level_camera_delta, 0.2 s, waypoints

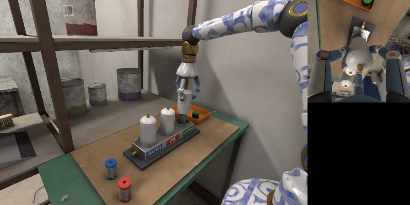R 146 251 690, -1 100 0, 52 0 -85, 52, tips 0 -33 146, 31 18 146, -29 17 146. Base. Camera 460, 1 38 92, 100 -3 0

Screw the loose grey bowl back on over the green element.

R500527500500500500486t500530487i463477479m536479479 B500500500
